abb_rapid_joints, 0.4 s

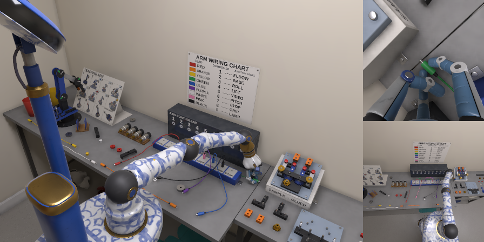R joints -1 94 -75 29 -120 -66 53, 720 -235 816, 9 -37 -92, -25 89 -38, 26, tips 0 28 102, 18 8 145, -13 7 145. Torso joints 570. Base. Camera -380 -598 1841, 67 52 -53, 62 -79 1
MoveAbsJ [-1.2,93.5,-74.8,28.9,-120.2,-65.6,53.2], vmax, fine, tool0;
g_MoveTo 25.9;
Set_thumb [0.0,28.4,102.2];
Set_index [17.9,8.4,145.0];
Set_middle [-13.0,6.9,145.4];
Set_torso [569.7];
Set_base [0.0,0.0,0.0];

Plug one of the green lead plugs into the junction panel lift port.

MoveAbsJ [-5.9,90.9,-74.8,35.3,-120.1,-66.2,51.8], vmax, fine, tool0;
g_MoveTo 30.4;
Set_thumb [0.0,28.1,101.8];
Set_index [16.9,10.0,146.1];
Set_middle [-18.4,9.0,145.9];
